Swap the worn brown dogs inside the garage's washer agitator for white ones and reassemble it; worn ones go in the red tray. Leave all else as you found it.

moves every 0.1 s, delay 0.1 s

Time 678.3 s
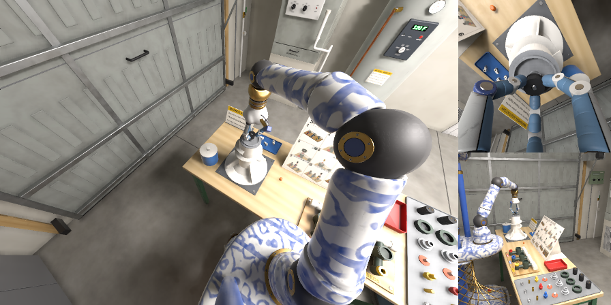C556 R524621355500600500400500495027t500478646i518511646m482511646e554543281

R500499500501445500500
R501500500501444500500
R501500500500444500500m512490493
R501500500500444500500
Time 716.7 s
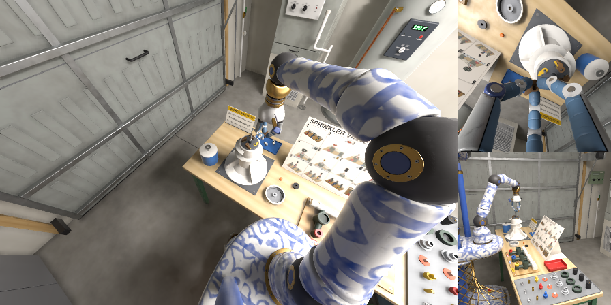C556 R540614347500600501415499552010t500487647i511506646m488507646e557537268

R552504477499507500500m505497498
R552505476499507500500i495497497m506496497
R552506476499507499500i496497498m505497497
R551507476500507499500
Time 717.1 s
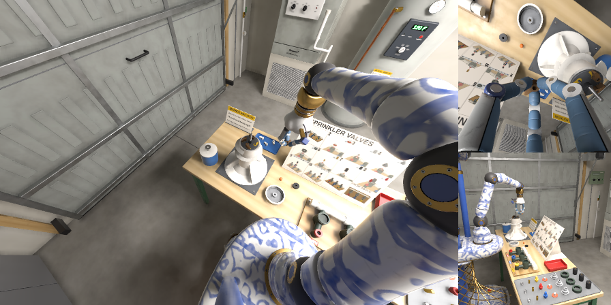C556 R559616338499600500419499559010t500487647i510506646m488507647e559534260

R552508477500507499500i496498498
R551510477499507500500m504497498
R550514478499507500500i495498498m505497498
R549519479499507499500
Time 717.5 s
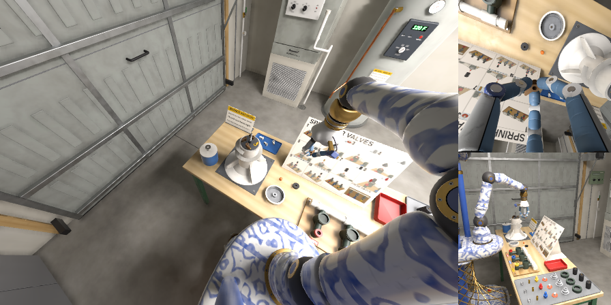C556 R580620329499600500426499567010t500487647i511506647m488507646e560532255

R547525480500507499500m506496497
R544529481500507499500t500505498i494497497
R543531481500507499500i494496497
R543531481500506499500
